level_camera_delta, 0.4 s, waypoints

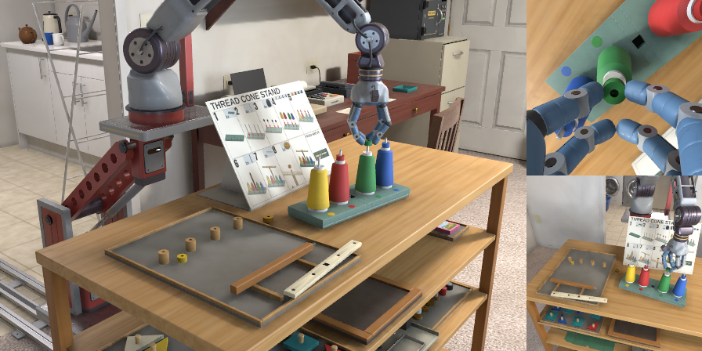R 269 392 1467, 0 100 -2, -100 0 -1, 16, tips 18 -15 146, 18 16 147, -18 9 144, -18 -7 144. Base. Camera 564, 0 32 95, 100 0 0

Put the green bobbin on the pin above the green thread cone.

R499511501500500500485t500506498i500493497m500500500r500500500 B500500500
